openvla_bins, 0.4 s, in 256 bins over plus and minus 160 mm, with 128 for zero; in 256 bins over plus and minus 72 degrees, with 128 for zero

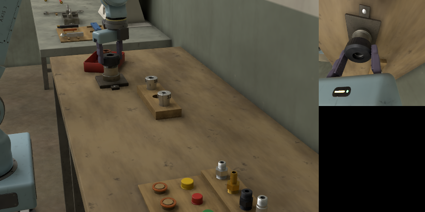R -130 -158 1466, 1 92 38, 78 -25 58, 57. Camera 489, -1 -93 -38

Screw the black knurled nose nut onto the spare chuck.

131 135 112 129 207 160 169
